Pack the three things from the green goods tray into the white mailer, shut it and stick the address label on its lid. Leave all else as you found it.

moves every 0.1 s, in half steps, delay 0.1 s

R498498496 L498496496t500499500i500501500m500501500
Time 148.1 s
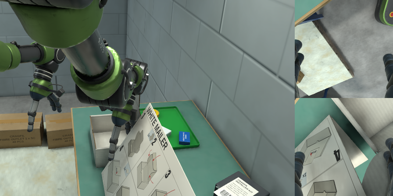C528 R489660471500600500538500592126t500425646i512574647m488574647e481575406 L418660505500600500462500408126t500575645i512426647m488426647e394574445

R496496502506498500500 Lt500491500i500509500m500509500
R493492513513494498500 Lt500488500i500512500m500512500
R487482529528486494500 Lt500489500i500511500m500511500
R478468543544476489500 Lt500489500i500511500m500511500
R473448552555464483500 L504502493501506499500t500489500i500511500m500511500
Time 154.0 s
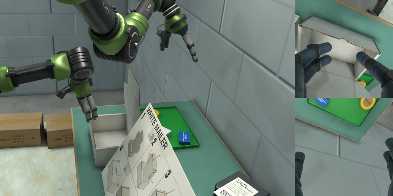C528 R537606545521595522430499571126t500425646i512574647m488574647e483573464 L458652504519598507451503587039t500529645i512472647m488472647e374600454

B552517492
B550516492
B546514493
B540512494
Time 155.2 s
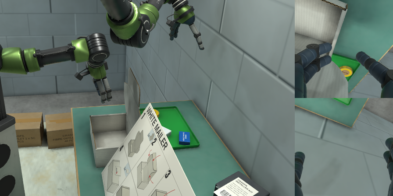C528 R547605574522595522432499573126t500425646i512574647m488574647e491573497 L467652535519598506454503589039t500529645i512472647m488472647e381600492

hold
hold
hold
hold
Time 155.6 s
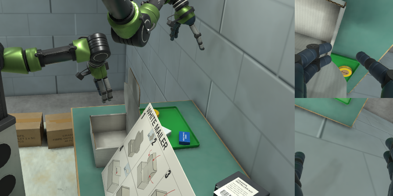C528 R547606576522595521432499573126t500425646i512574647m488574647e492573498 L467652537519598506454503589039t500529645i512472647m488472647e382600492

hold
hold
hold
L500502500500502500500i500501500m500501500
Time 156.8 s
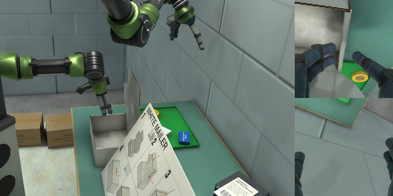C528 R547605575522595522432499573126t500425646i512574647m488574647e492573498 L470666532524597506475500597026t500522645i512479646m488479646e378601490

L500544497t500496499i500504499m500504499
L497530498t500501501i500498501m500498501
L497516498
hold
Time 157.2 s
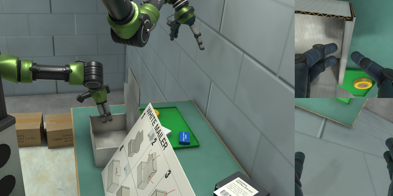C528 R547606575522595522432499573126t500425646i512574647m488574647e492573498 L470673531525597506476500597023t500520645i512481646m488481646e378601491

Li500499500m500499500
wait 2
Lt500495500i500505500m500505500
hold
Lt500495500i500505500m500505500
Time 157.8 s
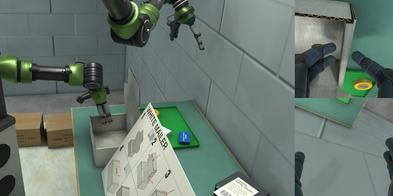C528 R547606575522595522432499573126t500425646i512574647m488574647e492573498 L470674531525597506476500597024t500521646i512480647m488480647e378601491

Lt500495500i500506500m500506500
Lt500495500i500505500m500505500
Lt500495500i500505500m500505500
Lt500495500i500506500m500506500
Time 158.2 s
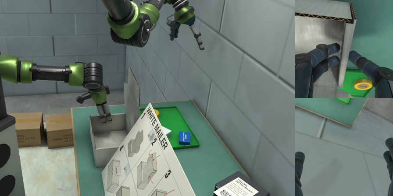C528 R547606575522595522432499573126t500425646i512574647m488574647e492573498 L470674531525597506476500597011t500514646i512486647m488486647e378601491

Lt500499500i500506500m500506500
Lt500496498i500503498m500503498
Lt500490495i500507496m500507496
Lt500484492i500510495m500510495
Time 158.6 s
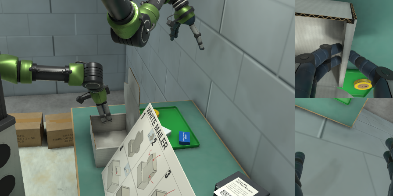C528 R547606575522595522432499573126t500425646i512574647m488574647e492573498 L470674531525597506476500597006t500513646i512489647m488489647e378601491

Lm500511495
Li500511495
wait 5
L498498503
L493498510
L485498519500498500500
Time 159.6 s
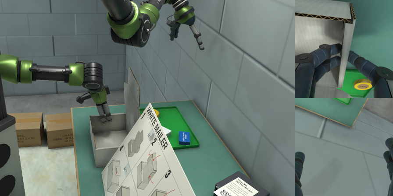C528 R547606575522595522432499573126t500425646i512574647m488574647e492573498 L470674531525597506476500597004t500511645i512490646m488490646e378601491

L476500532500496500500
L468500546500494500500
L459498557502494501500
L453498565502492501500
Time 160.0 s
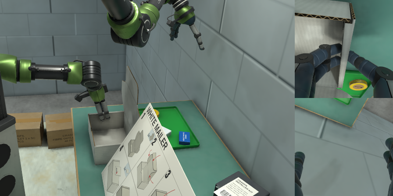C528 R547606575522595522432499573126t500425646i512574647m488574647e492573498 L467674536525597506475501597004t500511645i512490646m488490646e377601491

L451498568502492501500
L449498570500490500500
L451498571501492498500
L452498566501492498500
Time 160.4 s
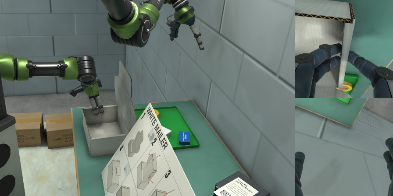C528 R547606575522595522432499573126t500425646i512574647m488574647e492573498 L460674547524597507471500596004t500511645i512490646m488490646e375601491

L457498560503492500500
L462498549
L472498537502494501500
L480500523
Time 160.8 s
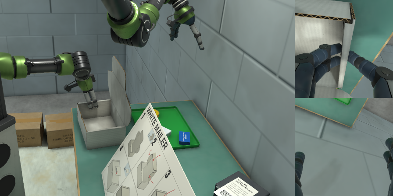C528 R547606575522595522432499573126t500425646i512574647m488574647e492573498 L453674557525597509466500594004t500511645i512490646m488490646e373601491

hold
hold
hold
hold
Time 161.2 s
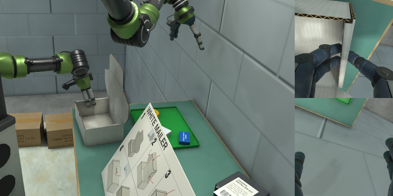C528 R547606575522595522432499573126t500425646i512574647m488574647e492573498 L451674560524597509465500594004t500511645i512490646m488490646e373601491

R491516486498500503500t500505500i500495500m500495500 L498496499t500493497i500506498m500506498
R482540471494498505500 L498494499t500499500i500501500m500501500
R470576447486496512500t500505500i500496500m500496500 L498490499t500501500i500499500m500498500
R459602428482496517500t500503501 L500484497t500502500i500497500m500497500
R451622412478496519500t500510503i500493502m500493502 L500470497t500503499i500496499m500496499
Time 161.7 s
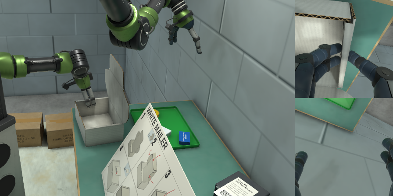C528 R545611572520596519432500573121t500430646i512569647m488569647e491576495 L450673560524597509465500594007t500513645i512489647m488488647e373601491

R446630406477494520500t500503501i500498501m500498501 L500454500t500508500i500491500m500492500
R444632402477494520500t500507501i500494501m500494501 L498438503498502499500t500515500i500485500m500486500
R444632402479494521500t500511501i500491501m500491501 L494430508495502496500
R444630399479494521500t500510501i500492501m500492501 L485436523486504492500
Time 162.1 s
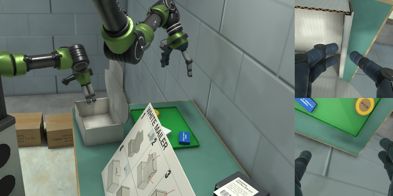C528 R538629559510599509430501571112t500436648i512565648m488565648e487584486 L451669560524597509465500594018t500518645i512483646m488483646e372601490

R444630399479494521500t500491497i500506498m500506498 L475446539480508487500m500496500
R444628399479492521500t500487497 L465462559475510481500
R444622402481494521500 L461474568474512478500
R451602415485494516500 L463482562479510479500
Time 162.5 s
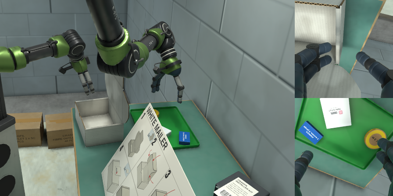C528 R529650543499600497427501569106t500439647i512562648m488562648e484590476 L448659564529596501468509594039t500529645i512472646m488473647e372601490

R463578434490496513500 L471488548485508483500
R476546459494498508500 L481492528493506490500
hold
R494506491499500502500
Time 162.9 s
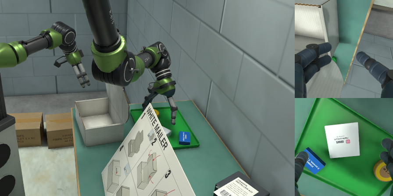C528 R521667529489599488425500566118t500432646i512567646m488567646e481593470 L443656573540591488475524594040t500529645i512472646m488472647e374601494

hold
R500498497
hold
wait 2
R500498500
